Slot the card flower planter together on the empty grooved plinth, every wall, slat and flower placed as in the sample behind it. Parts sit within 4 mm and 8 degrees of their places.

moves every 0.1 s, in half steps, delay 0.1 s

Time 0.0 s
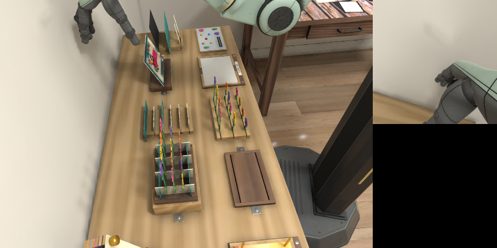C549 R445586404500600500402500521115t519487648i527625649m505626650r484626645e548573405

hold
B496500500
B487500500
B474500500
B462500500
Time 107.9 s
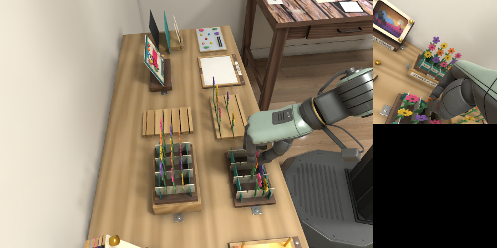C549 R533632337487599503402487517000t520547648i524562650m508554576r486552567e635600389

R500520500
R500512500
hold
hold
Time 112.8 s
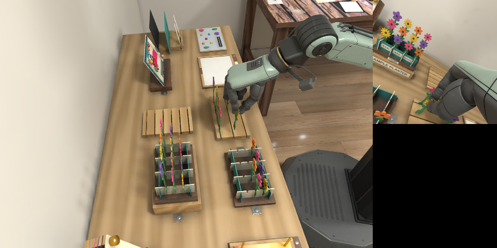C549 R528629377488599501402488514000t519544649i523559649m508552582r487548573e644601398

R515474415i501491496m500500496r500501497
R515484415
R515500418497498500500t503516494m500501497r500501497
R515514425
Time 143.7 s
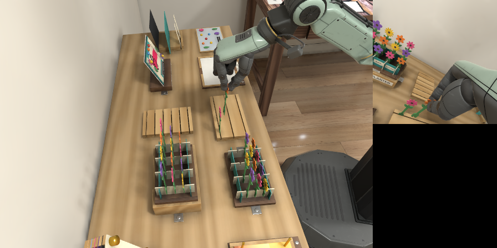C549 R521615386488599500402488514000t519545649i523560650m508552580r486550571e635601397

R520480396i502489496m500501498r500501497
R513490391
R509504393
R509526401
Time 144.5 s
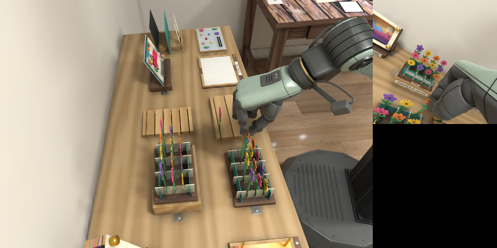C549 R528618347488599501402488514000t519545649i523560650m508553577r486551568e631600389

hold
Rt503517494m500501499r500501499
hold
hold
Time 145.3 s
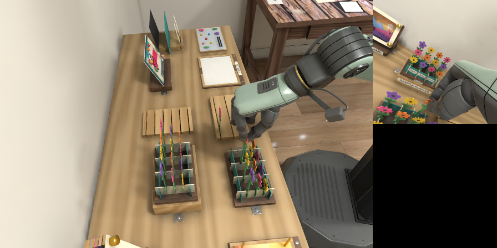C549 R527621347491600500402491515000t519545649i523560650m508554576r486552567e631600389

R500514500
R502516501
R502520501
R500522500
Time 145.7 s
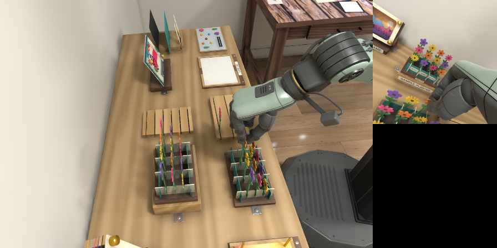C549 R527624347491600500402491516000t519545649i523560650m508554576r486552567e631600389

R500524500t504518494i502490496
R500520500
R500512500
R500506500
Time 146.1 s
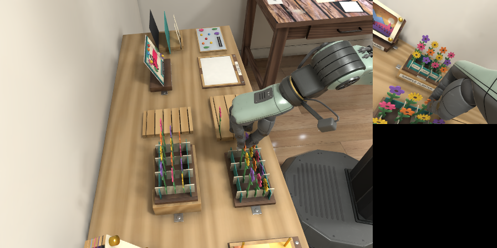C549 R527628347491600500402491516000t520545649i524560650m508554576r486552567e632600390

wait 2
R500500500t502511497i500494498
R500498500t500502500i500499500
Rt500499500i500501500
hold
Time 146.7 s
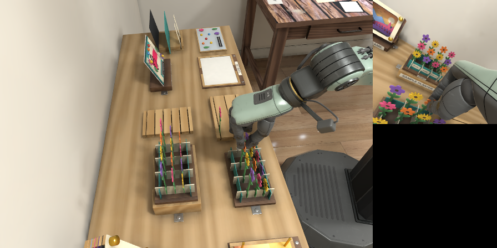C549 R527628347491600500402491516000t519544649i523560650m508554576r486552567e632600390

Ri500501500
Rt501500499i500503501
Rt501498499i500507502
R500482500t501494499i498517502m500499506r500498505
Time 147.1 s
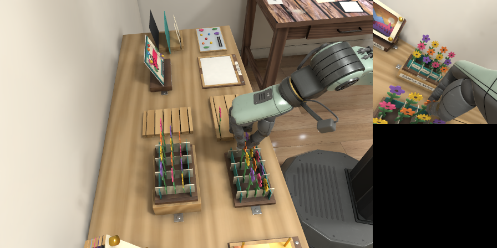C549 R527628347491600500402491516000t519542649i524560650m508554576r486552567e632600390

R500458500t500493500i497516501m500499507r500498506
R496446515t500496500i498507499m500500507r500499506
R490446533502498501500t499500501i499500499m500499507r500499507
R481460557t500502500m500499506r500499506
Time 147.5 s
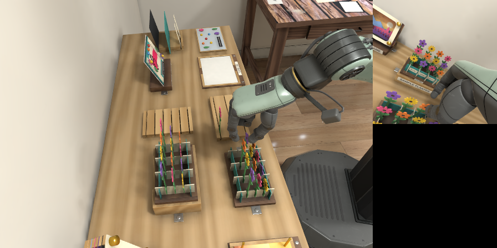C549 R526621348491600500402491516009t520536648i521575651m508553582r486550573e630599389

R476480577t500503500r500499505
R474498586500500503500t500503500m500500502
R474510586t500503500
R475524582m500500501
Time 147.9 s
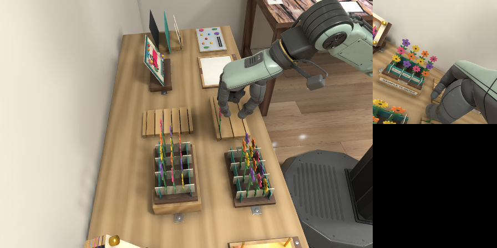C549 R522615364490599500402490515005t520538649i521573651m508552588r486549579e630600392

R475536574502498501500
R483540555
R491538531500500503500
R497526513
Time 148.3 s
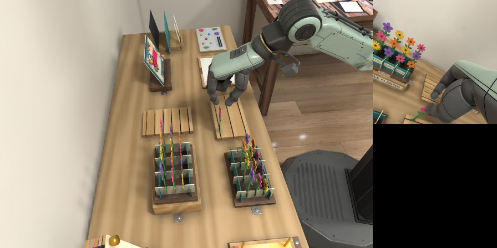C549 R517622380490599500401490514003t520540649i521573651m508552589r486549580e631600396

R500510503
hold
hold
R500508500
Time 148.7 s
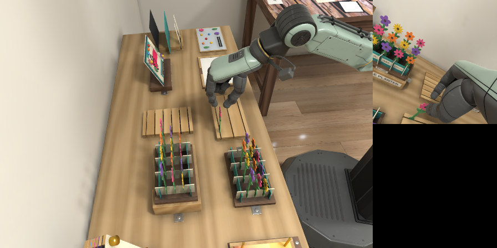C549 R516626381488599500402489514003t520540649i521573651m508552589r486549580e633600396

R500518500
R500526500
R500530500t499502500i500497500
R500526500t500505500i501494500
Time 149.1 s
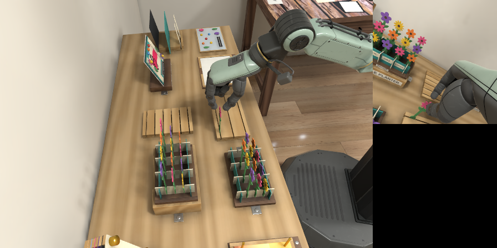C549 R516629381488599500402489514003t520540649i521573651m508552589r486549580e634600396

R500518500t500505500i501493500
Rt500505500i501493500
Rt500505500i501494500
R500500500t500505500
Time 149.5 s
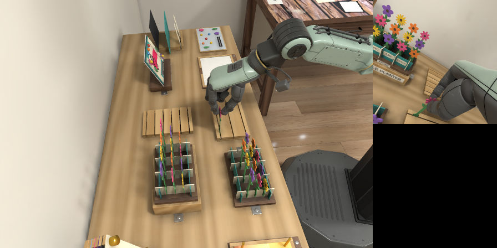C549 R516633381489599500402489514000t520545649i522566651m508552589r486549580e635601396

Rt500503499i500495499
R500500500t500508497i501490497m500500498r500500498
R500498500t501513495i502484494m500500496r500500496
R500492500t502516494i503484494
